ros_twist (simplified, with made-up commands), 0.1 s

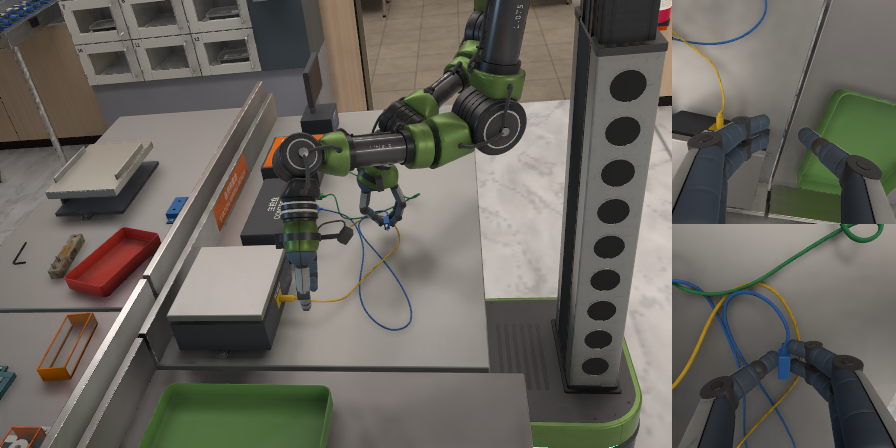R 358 91 40, -7 -1 -100, -97 -22 7, 6, tips 0 -13 145, 12 11 146, -12 11 147. L 456 474 154, 9 2 -100, -15 99 0, 30, tips 0 24 145, 12 -23 146, -12 -23 147. Base. Camera 186 1295 866, 19 -81 -56, -98 -14 -14

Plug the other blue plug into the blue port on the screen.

right_twist: {linear: {x: 0.000, y: -0.004, z: 0.023}, angular: {x: 0.00, y: 0.00, z: 0.00}}
right_gripper: {position: 0.000}
right_thumb: {thumb_x: 0.000, thumb_y: 0.000, thumb_z: 0.000}
right_index: {index_x: 0.000, index_y: 0.000, index_z: 0.000}
right_middle: {middle_x: 0.000, middle_y: 0.000, middle_z: 0.000}
left_twist: {linear: {x: 0.000, y: 0.000, z: 0.000}, angular: {x: 0.00, y: 0.00, z: 0.00}}
left_gripper: {position: 0.030}
left_thumb: {thumb_x: 0.000, thumb_y: 0.000, thumb_z: 0.000}
left_index: {index_x: 0.000, index_y: 0.000, index_z: 0.000}
left_middle: {middle_x: 0.000, middle_y: 0.000, middle_z: 0.000}
cmd_vel: {linear: {x: 0.000, y: 0.000}, angular: {z: 0.00}}
